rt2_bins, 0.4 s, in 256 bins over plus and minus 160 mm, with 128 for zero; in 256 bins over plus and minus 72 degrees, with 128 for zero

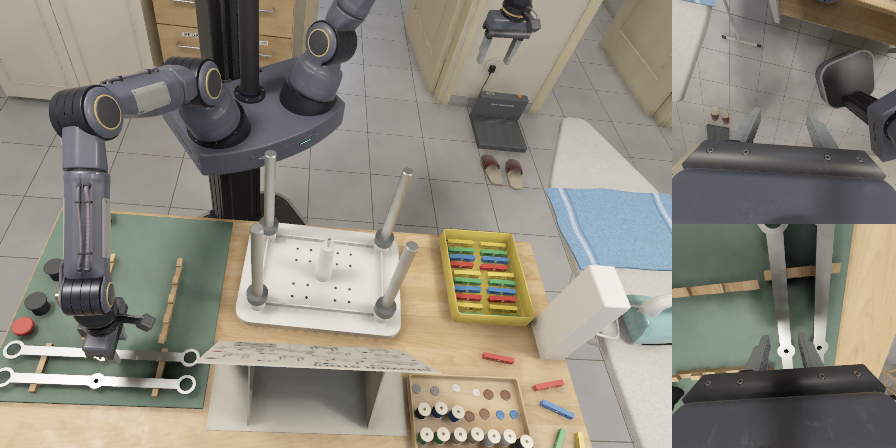R 461 -584 63, 0 0 -100, 82 -58 0, 40. L 365 505 383, 0 0 -100, -46 -89 0, 65. Base. Camera 981 -544 1061, -44 43 -79, 57 81 13

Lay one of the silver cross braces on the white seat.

0 129 128 107 128 128 128 162 128 128 128 128 128 128 104 128 128 128
